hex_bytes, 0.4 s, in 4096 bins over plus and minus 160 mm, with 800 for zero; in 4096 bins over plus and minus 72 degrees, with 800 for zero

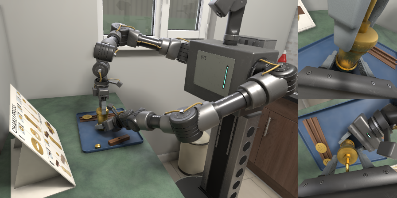R -208 464 967, -1 100 0, 36 0 -93, 62. L -209 553 967, -70 47 54, 61 0 79, 63. Camera 577, 2 38 92, 100 -5 0

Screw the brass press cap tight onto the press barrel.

7FE80E7DD8097FE7C5596800801801800800800839
